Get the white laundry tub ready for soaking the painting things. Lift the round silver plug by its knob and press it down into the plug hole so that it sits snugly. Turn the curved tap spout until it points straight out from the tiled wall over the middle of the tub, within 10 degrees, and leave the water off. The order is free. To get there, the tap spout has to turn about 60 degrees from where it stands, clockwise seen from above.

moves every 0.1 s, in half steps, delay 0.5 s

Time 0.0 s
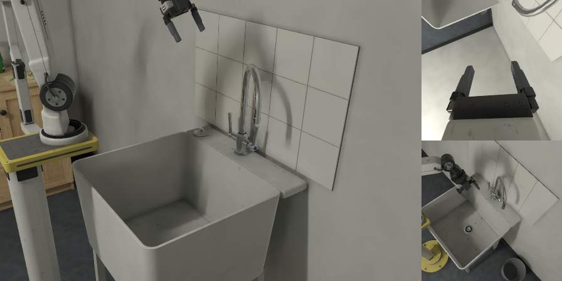C526 R489556529548584474578472555068

hold
R514506505506504499500
R534518515513510499500
R558532525523518499500
R580542533533524499500
R593548538537528500500
R598550539538530503500
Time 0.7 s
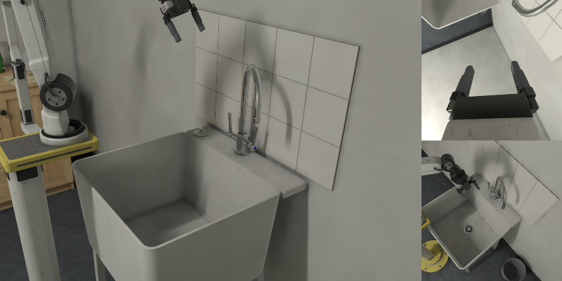C526 R489556529548584474578472555068

R597550541538532506500
R597550541537534507500
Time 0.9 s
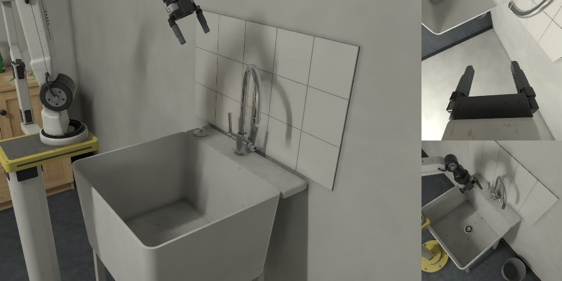C526 R493558531547585477581469550068

R593552538532534506500
R587556534528530506500
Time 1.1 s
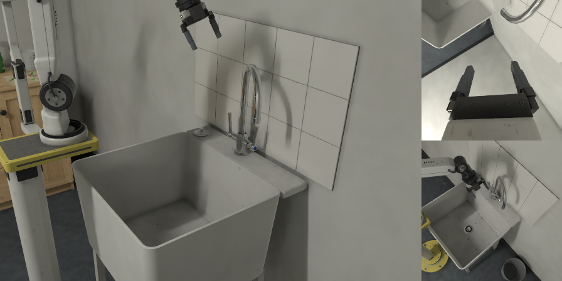C526 R502563535545588484585463537068

R570564526521522505500
R554570517512512504500
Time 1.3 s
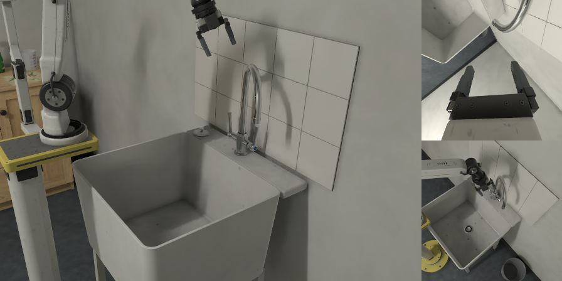C526 R513568539542590491589461522068

R537568510506506502500
R526558504
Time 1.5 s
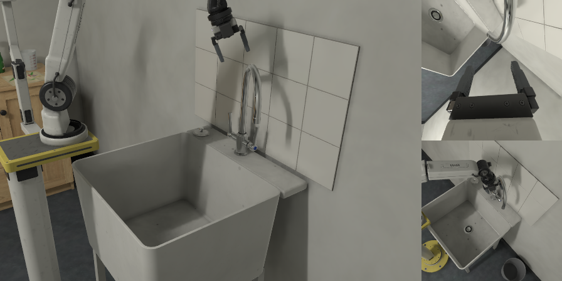C526 R523574543539592498592462505068

R516542502
R509524501
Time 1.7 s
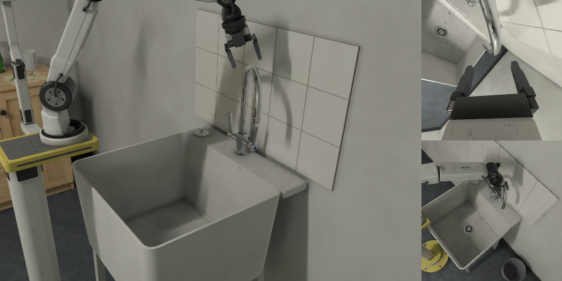C526 R531580547536593503593464492068

hold
R502502501
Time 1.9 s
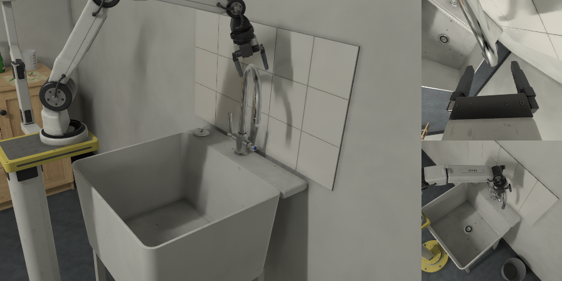C526 R536587549535594505593466488068

R500502500
hold
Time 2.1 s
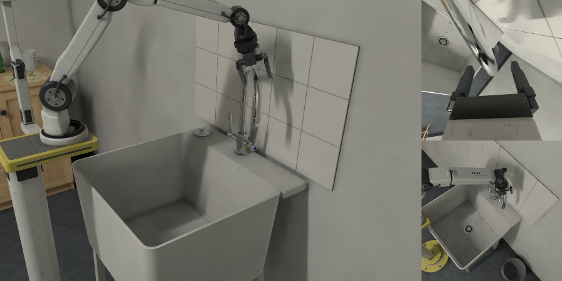C526 R538592549535594505593466487068

hold
R500500500500500500460
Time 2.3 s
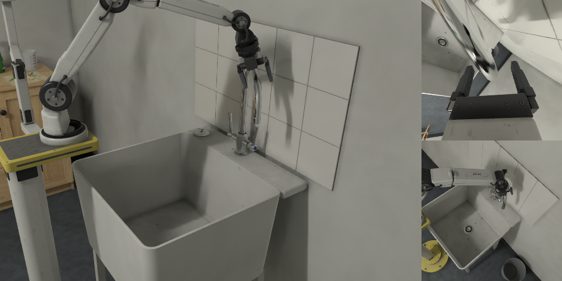C526 R540595549535593505593466487068

R500500500500500500460
R500500500500500500460
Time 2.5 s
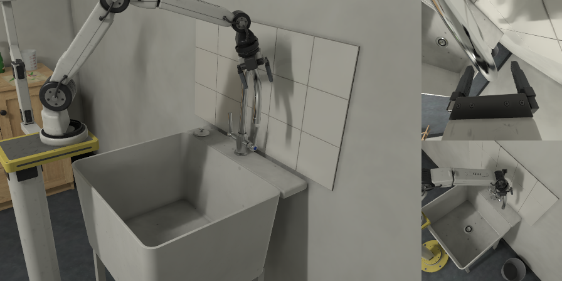C526 R540595549535593505593466487068

hold
hold
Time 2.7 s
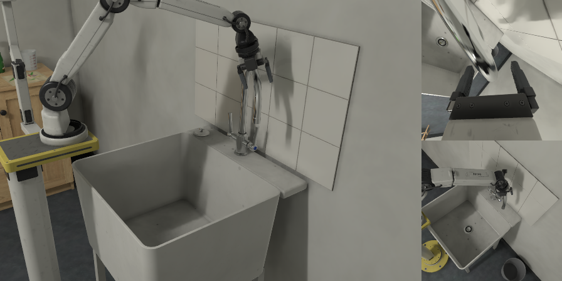C526 R540595549535593505593466487068

R488498499503508500500
R468498499507520500495
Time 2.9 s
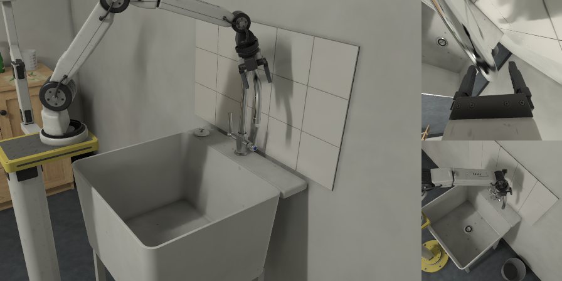C526 R540595549535593505593466487059

R450498501512528501500
R442498505514532501500
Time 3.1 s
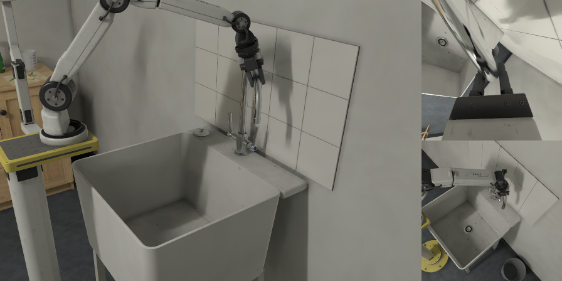C526 R539595549535594505593466487023

R440498511514534501500
R439498515516534502500
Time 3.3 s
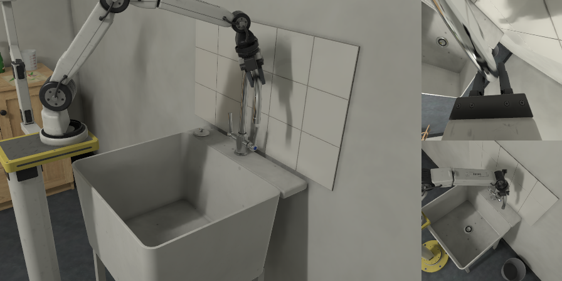C526 R539595549535594505593466486023

R440498521516534502500
R442498525515534503500
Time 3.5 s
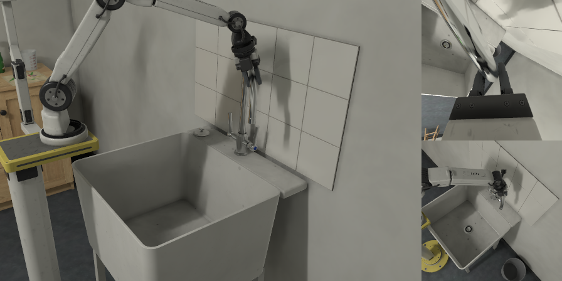C526 R535595549535594505591467477023

R446498530515534503500
R447498535516532505500
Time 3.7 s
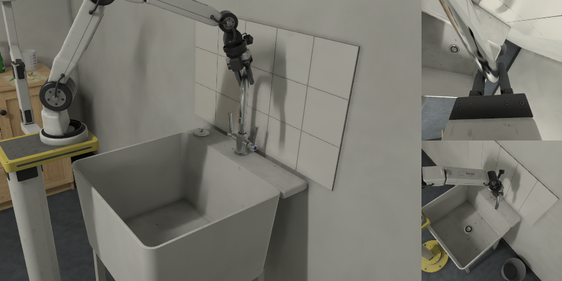C526 R529595549535593505588469463023

R450498541518532506500
R454498543518532506500
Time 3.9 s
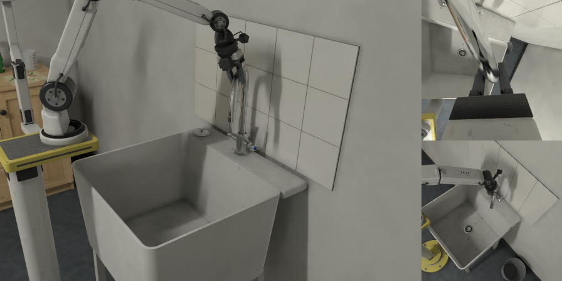C526 R525595550535593506584471453023

R466500537515526503500
R479500525510516503500
